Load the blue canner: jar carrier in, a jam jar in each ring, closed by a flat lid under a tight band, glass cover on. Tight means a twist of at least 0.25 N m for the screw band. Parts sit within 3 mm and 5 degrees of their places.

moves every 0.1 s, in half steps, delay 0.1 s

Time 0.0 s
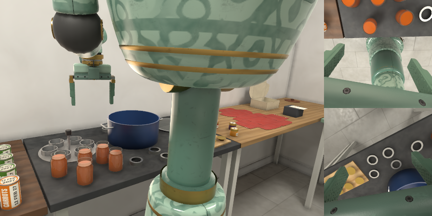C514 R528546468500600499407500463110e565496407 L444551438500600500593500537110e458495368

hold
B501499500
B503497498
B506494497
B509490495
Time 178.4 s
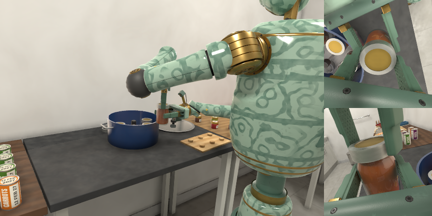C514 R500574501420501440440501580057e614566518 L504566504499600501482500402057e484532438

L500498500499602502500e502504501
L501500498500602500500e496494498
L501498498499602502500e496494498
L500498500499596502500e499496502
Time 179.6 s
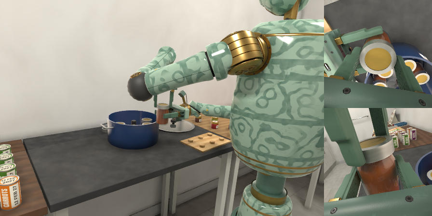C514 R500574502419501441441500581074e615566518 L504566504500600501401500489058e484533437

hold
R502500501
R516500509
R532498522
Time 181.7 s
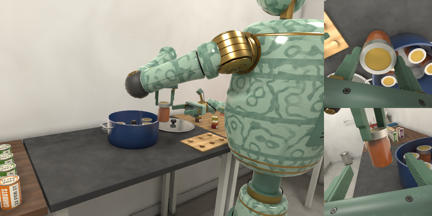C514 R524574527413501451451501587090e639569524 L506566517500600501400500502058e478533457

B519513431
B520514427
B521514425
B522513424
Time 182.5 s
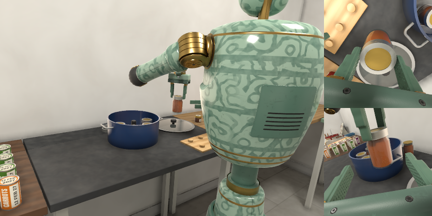C514 R549574565400501492492501600090e651569514 L528566564501600500410500544058e477533520

B513508455
B510507466
B506505477
B503502489
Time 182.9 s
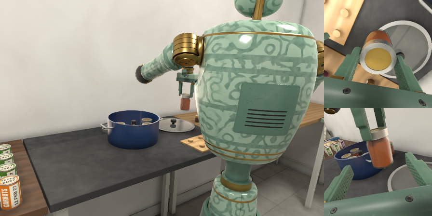C514 R559574574400501504504501600090e653569510 L538566575501600500416500555058e481533536

hold
hold
hold
hold
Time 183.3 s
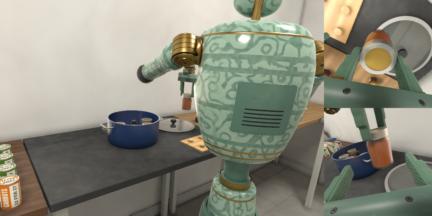C514 R560574574400501506506501600090e653569510 L539566576501600500417500556058e481533537

L485496494500464500500
L470496490500428500500
L452496485500408500500
L437494481500398500500e444470467
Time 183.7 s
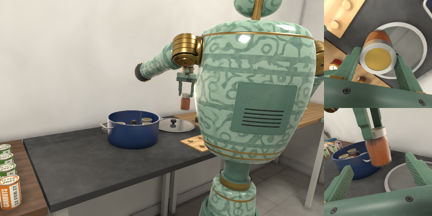C514 R560574574400501505505501600090e653569510 L534566574501600500403501523058e474529534

L423494477500394500500e437472453
L413494475500392500500
L409494474499392502500
L410494472497394501500
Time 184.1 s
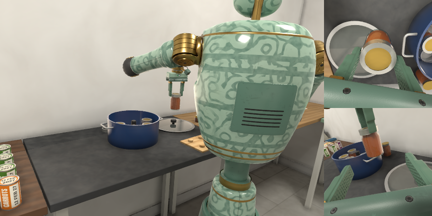C514 R560574574400501505505501600090e653569510 L517566570500600501416501445058e460522522

L410494472498394499500
L409494474500392500500
L409494474499394502500
L410496472499394502500
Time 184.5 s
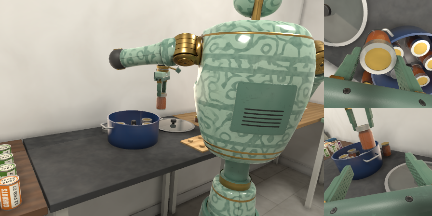C514 R560574574400501505505501600090e653569510 L497565564500600500483500402058e450513507

L410496472500392500500
L410498472500392500500
L411502475500394500500
L411508475500394500500
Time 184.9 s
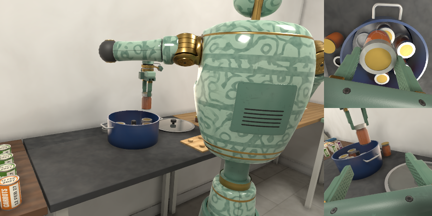C514 R560574574400501505505501600090e653569510 L477565558500600500560500420058e445505492

L414518474499394502500
L417528475499394502500
L425540478500394500500
L437550481500394500500
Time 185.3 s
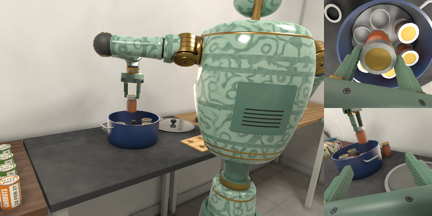C514 R560574574400501505505501600090e653569510 L458571553500600500599500489058e443500483

L454560486500394500500
L471562491500396500500
L487554495500406500500
L497540497499422502500
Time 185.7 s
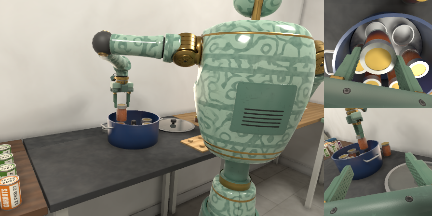C514 R559574574400501506506501600090e653569510 L449584550500600500577500564058e443502484

L501528498499454502500
L503518499500484500500
hold
hold
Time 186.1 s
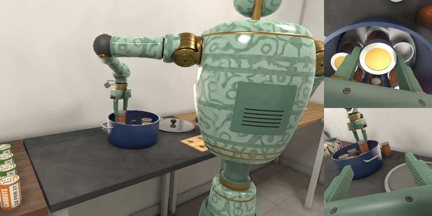C514 R559574574400501506506501600090e653569510 L449590550500600499556501583058e444503485

hold
hold
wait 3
L500520500
L500540500
